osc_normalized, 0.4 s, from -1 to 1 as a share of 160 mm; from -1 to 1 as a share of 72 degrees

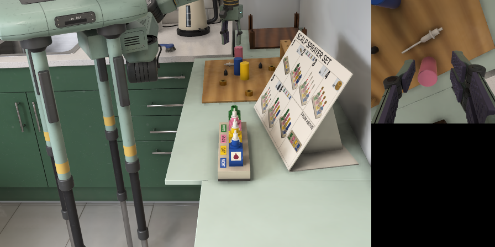R 671 127 1017, 0 0 -100, -54 84 0, 50. Base. Camera -245 -1577 1585, 33 83 -44, 91 -40 -7

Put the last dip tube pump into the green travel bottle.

[-0.176, -0.057, -0.054, 0.001, -0.003, -0.393, 0.50, 0.000, 0.000, 0.000]
